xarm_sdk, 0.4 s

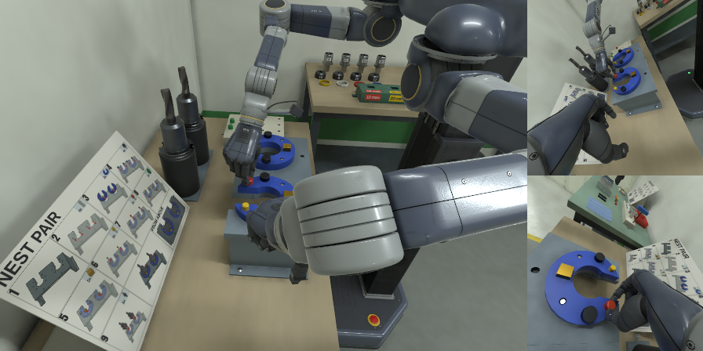R 429 168 170, -1 -2 -100, 34 94 -3, 6, tips 15 30 124, 16 58 125, 6 45 62, -10 43 56, -22 41 51. L 345 478 290, 0 0 -100, -34 94 0, 34, tips 15 -13 124, 15 -80 125, 6 -44 74, -10 -40 66, -21 -39 59. Base. Camera 379 737 656, 1 -77 -64, -100 -4 3
right.set_servo_cartesian([429.2, 167.6, 169.6, -178.5, -0.1, 160.0])
right.set_gripper_position(55)
right.move_thumb(14.8, 30.3, 123.9)
right.move_index(16.3, 58.0, 125.5)
right.move_middle(6.4, 44.9, 62.5)
right.move_ring(-10.3, 43.1, 56.0)
right.move_little(-21.9, 41.4, 50.5)
left.set_servo_cartesian([345.2, 478.4, 289.7, -179.9, -0.2, -160.3])
left.set_gripper_position(298)
left.move_thumb(14.8, -13.1, 124.0)
left.move_index(14.9, -79.9, 125.1)
left.move_middle(6.5, -43.5, 74.4)
left.move_ring(-10.1, -40.0, 65.8)
left.move_little(-21.4, -38.8, 59.4)
base.move(0.0, 0.0, 0.0)

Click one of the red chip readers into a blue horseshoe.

right.set_servo_cartesian([428.6, 168.3, 173.2, -178.6, -0.1, 160.0])
right.set_gripper_position(0)
right.move_thumb(17.4, 50.3, 117.8)
right.move_index(19.8, 38.1, 117.5)
right.move_middle(6.4, 44.9, 62.4)
right.move_ring(-10.6, 42.6, 55.6)
right.move_little(-21.5, 41.4, 50.4)
left.set_servo_cartesian([344.2, 477.8, 290.6, -179.9, -0.1, -160.3])
left.set_gripper_position(297)
left.move_thumb(14.9, -13.2, 124.0)
left.move_index(14.9, -80.0, 125.1)
left.move_middle(6.5, -43.6, 73.7)
left.move_ring(-10.2, -40.2, 65.2)
left.move_little(-21.1, -39.0, 58.6)
